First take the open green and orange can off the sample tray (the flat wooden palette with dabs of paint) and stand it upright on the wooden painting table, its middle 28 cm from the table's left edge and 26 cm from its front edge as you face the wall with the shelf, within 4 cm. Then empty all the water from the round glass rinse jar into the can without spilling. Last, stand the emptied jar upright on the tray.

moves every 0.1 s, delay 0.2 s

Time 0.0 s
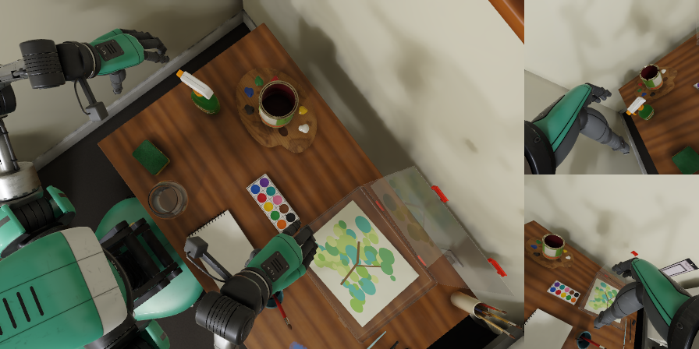C586 R507690230500600499580501560096t515488623i521606624m504606625r487607622l472604602e481696152 L439703317500600500421500439096t515512623i521394624m504394625r487393622l472396602e355709306

hold
Rt500499499i500502499
Rt500492497i500509496m500505498r500503499
Rt498485492i500516491m500513492r500510495l499505497
Rt499480487i500521485m500518487r500515490l499511492
Rt500484487i500514488m500518486r500516488l498517485
Rt500491492i500510490
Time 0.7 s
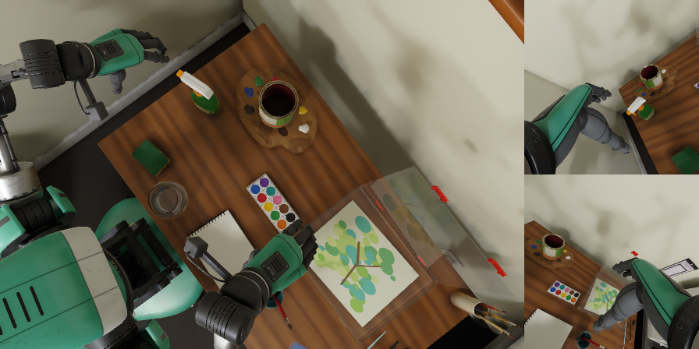C586 R507690230500600499580501560096t514477618i521615620m504615620r487613619l471607600e481696152 L439703317500600500421500439096t515512623i521394624m504394625r487393622l472396602e355709306

Rt501496495i500506494m500506495r500508493
Rr500506495l500504495
Rl499504495
R500501502
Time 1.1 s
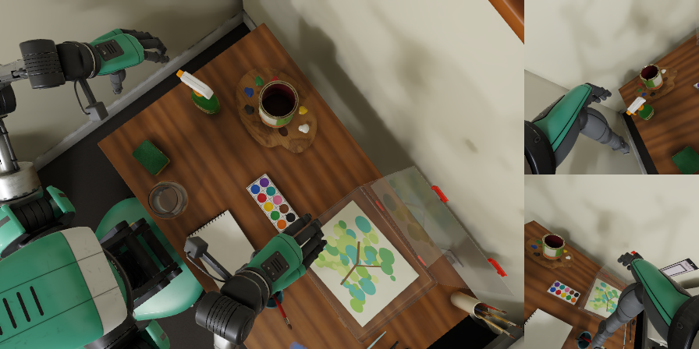C586 R507690230500600499580501560096t515464607i521629608m504630608r487628607l470621588e481696152 L439703317500600500421500439096t515512623i521394624m504394625r487393622l472396602e355709306

R501504506501501501500
R504511515503502501500
R507518525504502502500
R509524533505503503500
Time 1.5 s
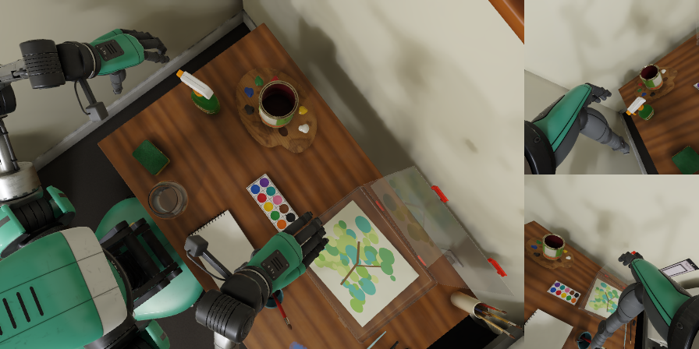C586 R508691233499600501580500560096t515464606i521630607m504630608r487631604l469624585e482697153 L439703317500600500421500439096t515512623i521394624m504394625r487393622l472396602e355709306

R511528539507504504500
R511530541508505504500 L499499500
R511531542508505504500
R511531542508504503500
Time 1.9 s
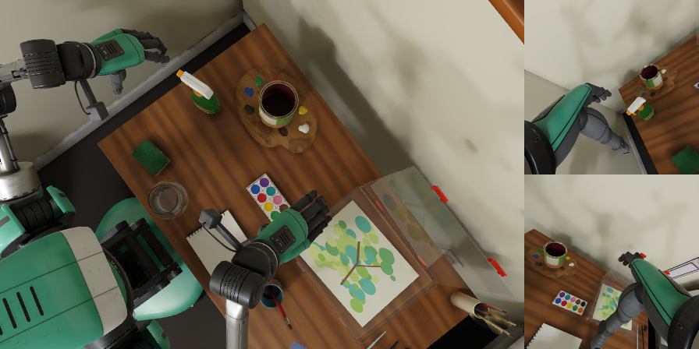C586 R511701246495600508583500556096t515464606i521630607m504630608r487631604l469624585e485701159 L439703317500600500421500439096t515512623i521394624m504394625r487393622l472396602e355709306

R511531543507504503500t500500501i500499501m500500501r500499501l500501499
R510532542507504503500t500501501m500499501
R508532542507505503500l501500500 L500500500
R505533541507504503500t500502501r500499501l500499501
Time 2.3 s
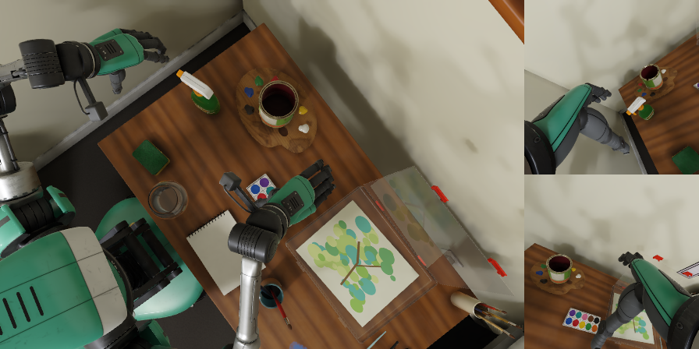C586 R515713263490598518586499551096t515464607i521629607m504630608r487630605l469624585e487707168 L438703317500600500421500439096t515512623i521394624m504394625r487393622l472396602e355709306

R502534541507504503500t500505504i500497502m500498501r500498501
R500536540507504503500t500502501i500499501m500499500
R498536540506504503500t500506504i500496502m500497501r500498501l500499501
R498536540506503503500t499500500i500499500m500500501r500499501
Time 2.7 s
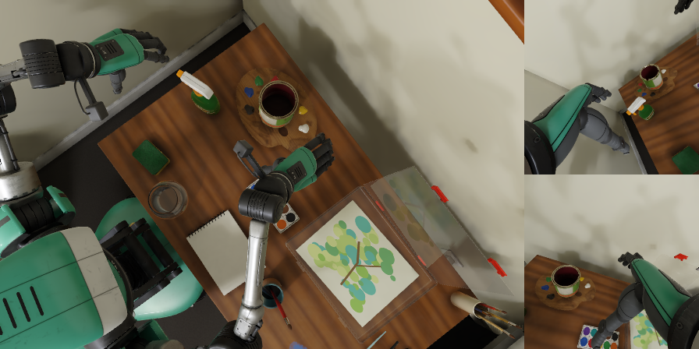C586 R516727280487595527589499546096t515467609i521628609m504629609r487629606l470623585e487713178 L439703317500600500421500439096t515512623i521394624m504394625r487393622l472396602e355709306

R498536540506503502500t500506504i500496502m500498501r500499502l501499501
R499536540506503502500t500497499i500502499m500501500
R498536540506504503500t500505504i500498502m500498501
R498534537505504503500t500497498i500501500m500499501
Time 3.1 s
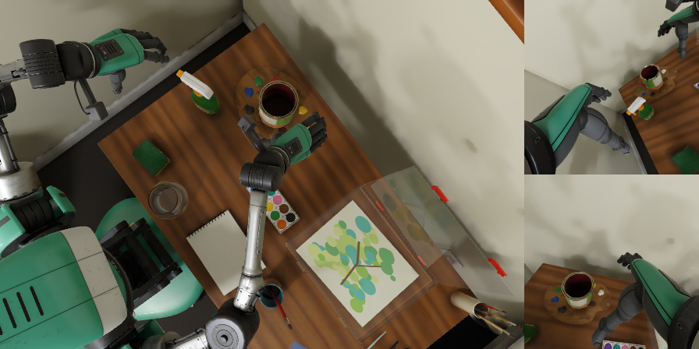C586 R515742297485592535591499542096t515471612i521625610m504627610r487627608l470622586e485720189 L439703317500600500421500439096t515512623i521394624m504394625r487393622l472396602e355709306

R498531533505503502500t500502502
R499523526504502501500t500496498i500501500m500500501l500500501
R500515517503502501500t500497498
R500507509
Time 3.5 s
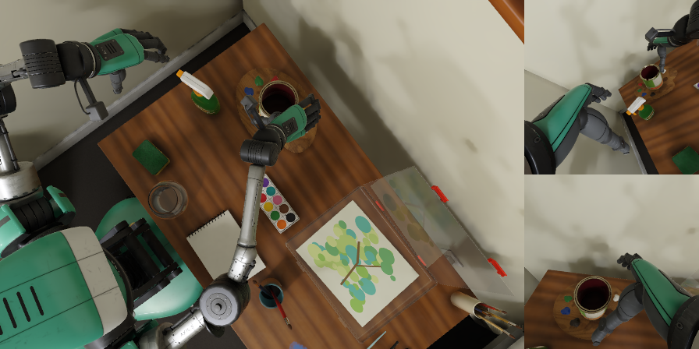C586 R514755312483589542592500538096t515471612i521625610m504626611r487627608l470622587e479728201 L439703317500600500421500439096t515512623i521394624m504394625r487393622l472396602e355709306

hold
hold
hold
hold
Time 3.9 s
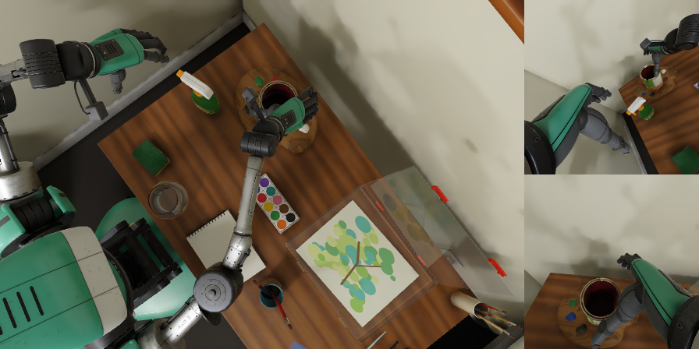C586 R514758315483588543593500537096t515467610i521626611m504626612r487627608l470622587e478729203 L439703317500600500421500439096t515512623i521394624m504394625r487393622l472396602e355709306

hold
hold
R500498500
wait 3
R499504501t500503503i500497503m500497503r500496503l501498503
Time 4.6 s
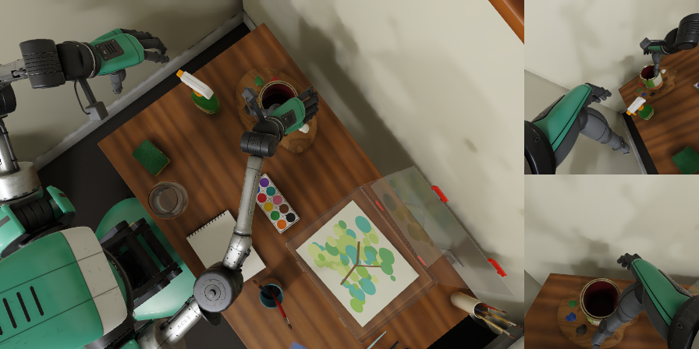C586 R514758315483588544593500537096t515467610i521626611m504626612r487627608l470622587e478729203 L439703317500600500421500439096t515512623i521394624m504394625r487393622l472396602e355709306

R498510503i500499501m500499501r500494505l501495505
R496520507t500509505i500495502m500497501r500494504l501495505
R495526510t500503502i500495504m500495504r500496503
R494531512t500506504i500494505m500494505r500494504l500496503
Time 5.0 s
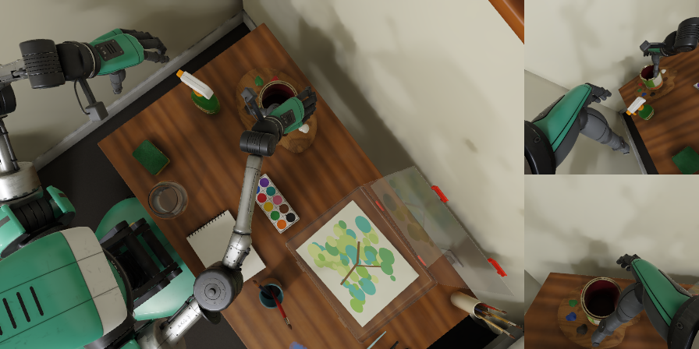C586 R513763317482588543593500537096t515473614i521622613m504624614r488621613l472615594e477731204 L439703317500600500421500439096t515512623i521394624m504394625r487393622l472396602e355709306

R494530512t500506504i500495505
R495524510t500505503i500494504m500494504r500496503
R497515506t500499500
R499506503t501500500
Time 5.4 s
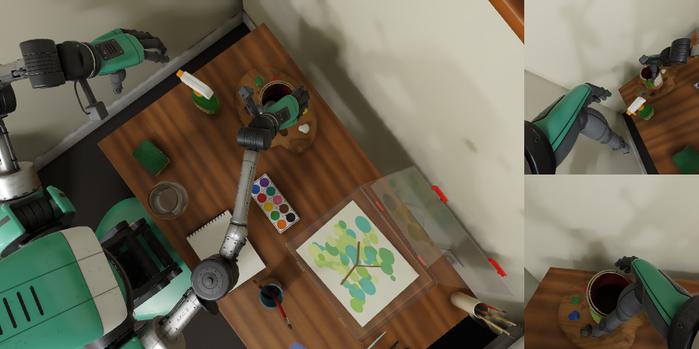C586 R511774321482588543593501537096t515479618i521616618m504618619r488616617l473609599e474736208 L439703317500600500421500439096t515512623i521394624m504394625r487393622l472396602e355709306

Rt500501501i500498501
Rt500507502i500495502m500497501
Rt500504502i500497502m500497502r500497502l499500500
Rt500505503i500496503m500495503r500494503l499495503
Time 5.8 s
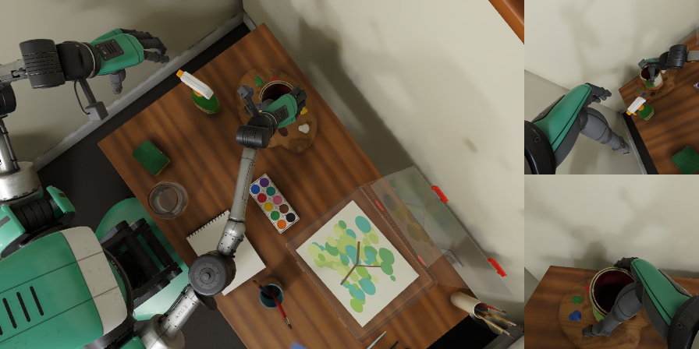C586 R511775322483588544593500537096t515482619i521611621m504613621r488615617l473609599e473737209 L439703317500600500421500439096t515512623i521394624m504394625r487393622l472396602e355709306

Ri500497502m500496503r500494503l500493505
Rt500504502i500497501m500495502r500494503l500495503
Rt500506502i500499500m500495501r500495502l500496502
Rt500505502m500495501r500495501l500498501
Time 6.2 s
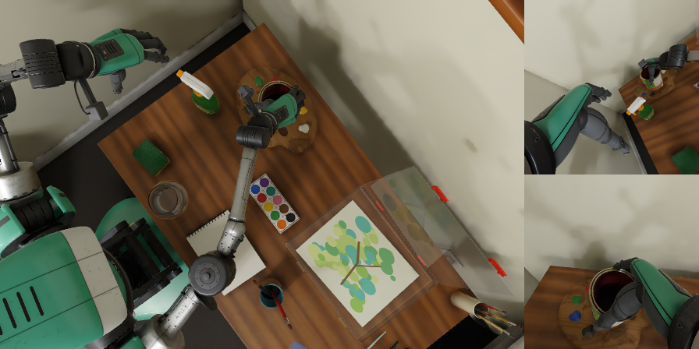C586 R511775322483588544593500537096t515485622i521609623m504609624r488608621l473601604e473737209 L439703317500600500421500439096t515512623i521394624m504394625r487393622l472396602e355709306

Rt500502501m500501500r500495500l500501499
Rt500509502i500494502m500498501r500499500
Rt500522504i500489504m500494501r500498501
Rt500530504i500485504m500491501r500495501
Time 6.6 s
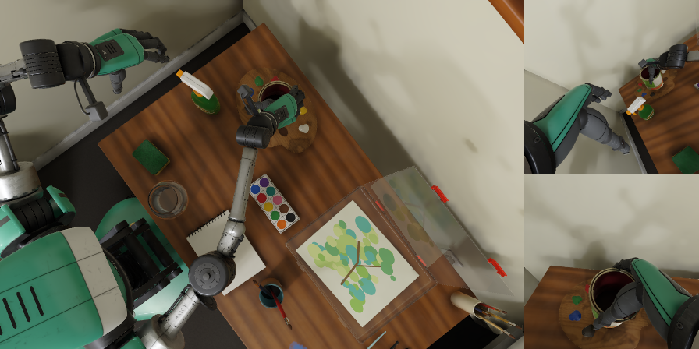C586 R511775322483588544593500537096t516488623i521608623m504608625r487605621l472601604e473737209 L439703317500600500421500439096t515512623i521394624m504394625r487393622l472396602e355709306

Rm500490501l500501500
Rt499529503i499481505m500485501r501494501l500498502
Rr501493502
hold
Rr501494501
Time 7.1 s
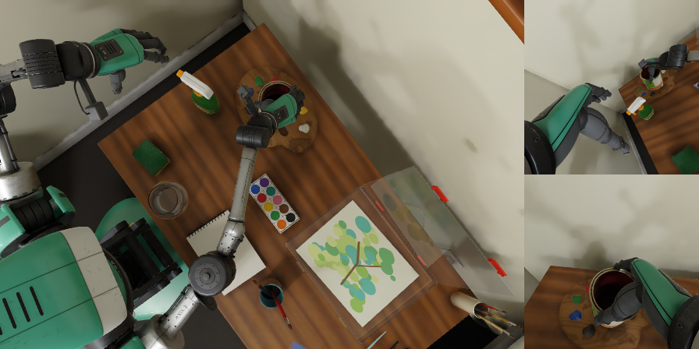C586 R511775322483588544593500537096t516491624i522606624m504607625r487605621l472601604e473737209 L438703317500600500421500439096t515512623i521394624m504394625r487393622l472396602e355709306

hold
R499499499
R499496499
R499490499
R497482498500499500500
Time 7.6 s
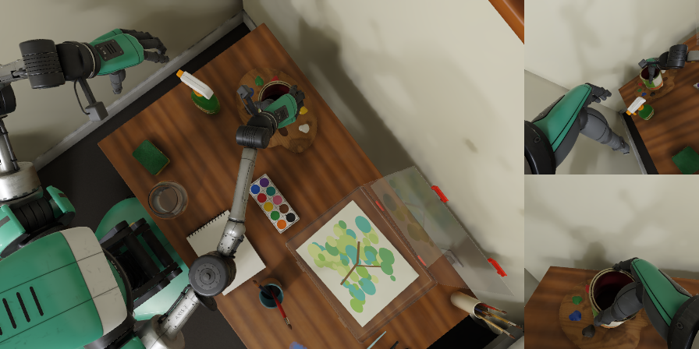C586 R511775322483588544593500537096t516491624i522607624m504606625r487605621l472599605e474737209 L439703317500600500421500439096t515512623i521394624m504394625r487393622l472396602e355709306

R490476494500496500500t498530503m501487501r502494501
R482474487500492500500
R473478480500489500500e525481467
R466484473500487500500i498483504
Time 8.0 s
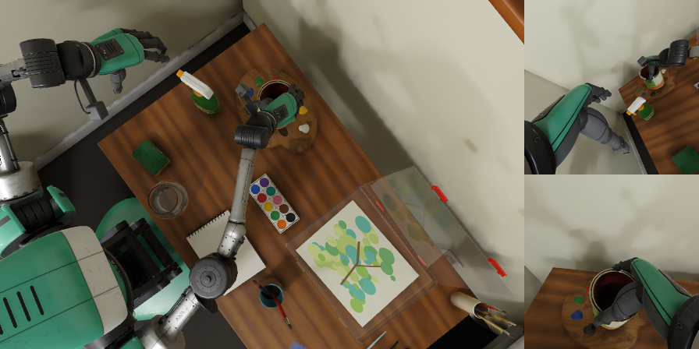C586 R507767320481588543591500541096t515491624i522606624m504606625r487605621l472599605e477733205 L438703317500600500421500439096t515512623i521394624m504394625r487393622l472396602e355709306

R461491468500487500500
R461497464500488500500
R462502462500490501500
R463506461500491501500
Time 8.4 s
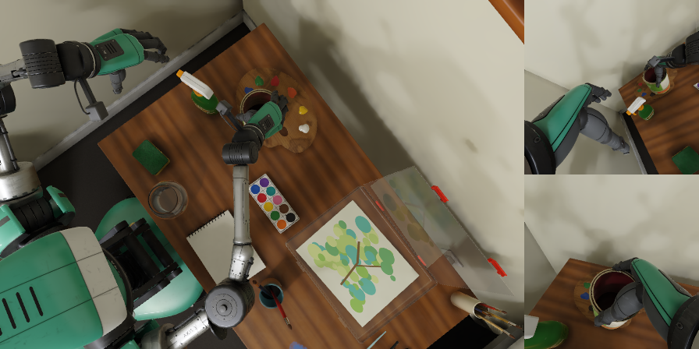C586 R495763309475588540584499554096t515491624i522606624m504606625r487605621l472599605e488727189 L439703317500600500421500439096t515512623i521394624m504394625r487393622l472396602e355709306

R464508460499492500500t499530504i498484504r502493502
R464509459499492500500
R465508461499492501500e508498469
R469507465500493501500
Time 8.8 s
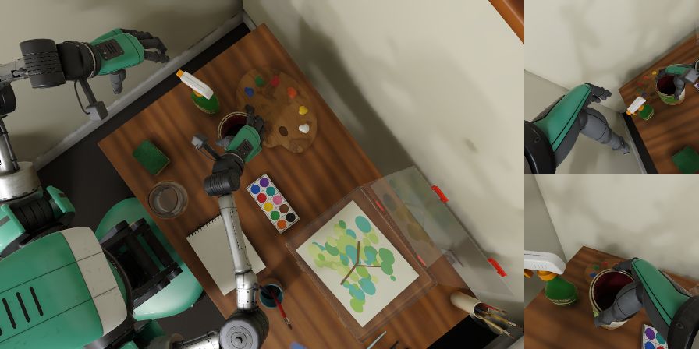C586 R481765293471588537577499563096t515490624i521606624m504606625r488605622l472599605e494726174 L439703317500600500420500439096t515512623i521394624m504394625r487393622l472396602e355709306

R475506473500494500500i498484504r502495501
R483505482499496500500
R490502490
hold
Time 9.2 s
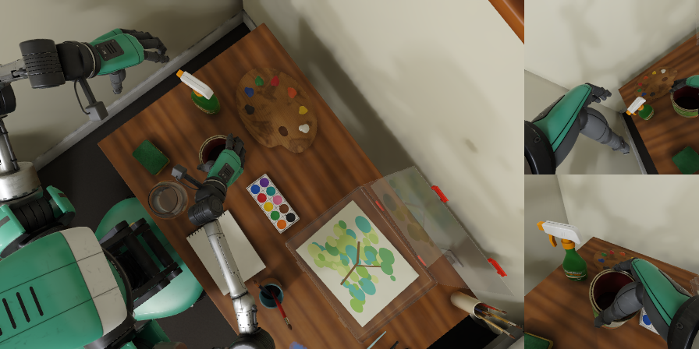C586 R469768280468588534571499570096t515490624i521606624m504606625r488605622l472599605e496726165 L439703317500600500421500439096t515512623i521394624m504394625r487393622l472396602e355709306

hold
hold
hold
R500503499
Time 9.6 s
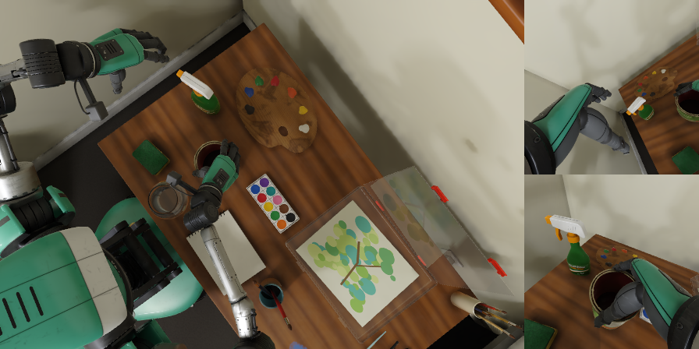C586 R468769279467588533571500570096t515490624i521606624m504606625r488605622l472599605e496726165 L439703317500600500421500439096t515512623i521394624m504394625r487393622l472396602e355709306

R500507499
R500512500
R500514500
R500513500
R500510500t500523504i499489503m500491501r501495501
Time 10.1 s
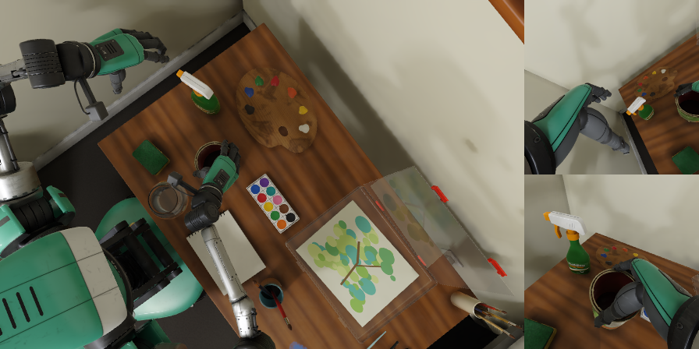C586 R468772279467588533571500571096t515490624i521606624m504606625r488605622l472599605e496728165 L439703317500600500421500439096t515512623i521394624m504394625r487393622l472396602e355709306

Rt500508502i499496501m500497500r500498500
Rt500499500i500501500m500501500r500501500
Rm500501500r500502500l500501499
Rt500499500i500502499m500502500r500502500l500502499
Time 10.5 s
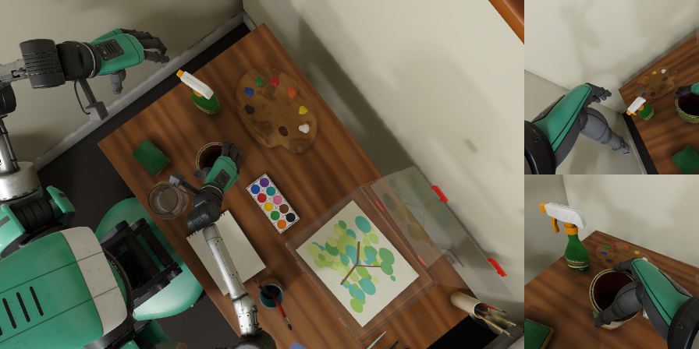C586 R468775279467588533571500570096t515489623i521606624m504607625r488605622l472599605e497729165 L439703317500600500421500439096t515512623i521394624m504394625r487393622l472396602e355709306

Rt500499500i500502499m500502499r500502499l500503499
Rt500495498i500506497m500505497r500505497l500506496
Rt500489493i500509494m500508494r500509495l501506496
Rt500491494i500505496m500506496r500507496l500508495
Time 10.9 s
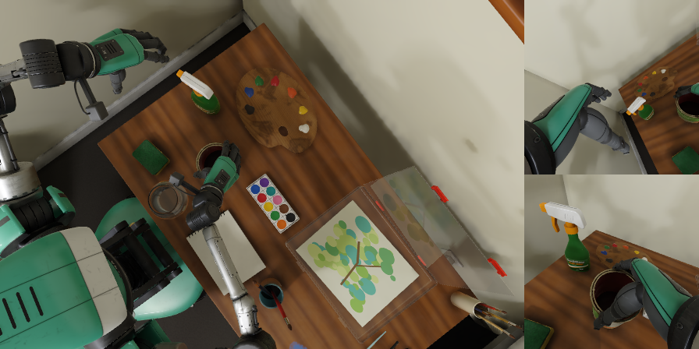C586 R468776279467588533571500570096t515486622i521610622m504610624r488609620l472602603e497729165 L439703317500600500421500439096t515512623i521394624m504394625r487393622l472396602e355709306

Rt500495496i500502498l500506496
Rt501500500
Rt498502501l499504497
Rt500501500l499504497
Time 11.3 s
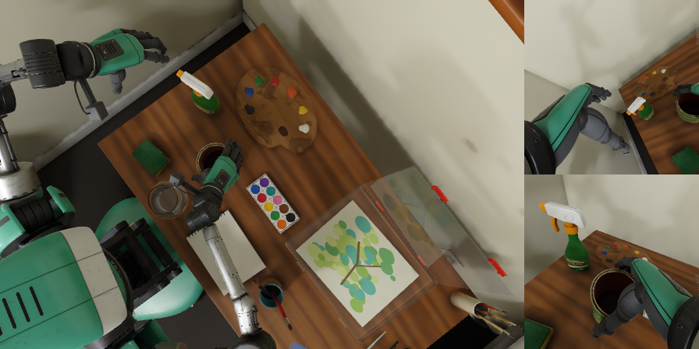C586 R468776279467588533571500571096t515477617i521615618m504616620r488615617l473609599e497729165 L439703317500600500421500439096t515512623i521394624m504394625r487393622l472396602e355709306

Rt501500500
Rt501500500
hold
R501498499t500495498i500506496m500507496r500507495l499506495
